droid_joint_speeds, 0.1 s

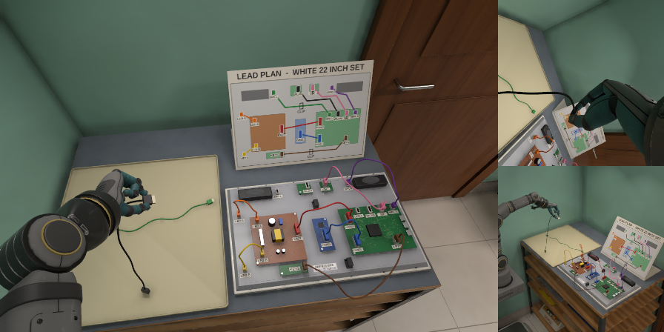R joints -16 -1 -1 91 -33 46 10, 534 41 1154, 24 -41 -88, 97 19 18, 6, tips 13 26 104, 13 51 105, 5 38 53. Torso joints 486. Base. Camera 258 -111 1601, 58 -7 -81, -12 -99 0

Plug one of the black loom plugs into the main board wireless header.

[0.02, 0.03, -0.02, -0.09, 0.20, 0.15, -0.16, 1.00, 0.000, 0.000, 0.000, 0.000, 0.000, 0.000, 0.000, 0.000, 0.000, 0.000, 0.000, 0.000, 0.00]
